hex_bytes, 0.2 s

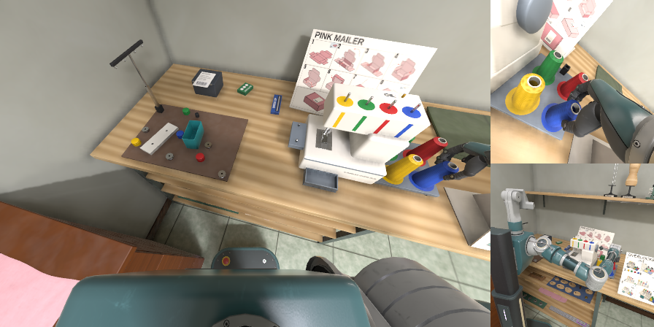R 613 440 246, 1 100 0, 27 0 96, 37, tips 16 19 124, 24 71 125, 7 70 125, -10 43 56, -22 42 51. Base. Head 0 59. Camera 543, 0 86 52, 100 0 0

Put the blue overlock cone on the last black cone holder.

7FE7FC7F48008008009707FF79080D80683F80B801847809800800800800800800800800800800800
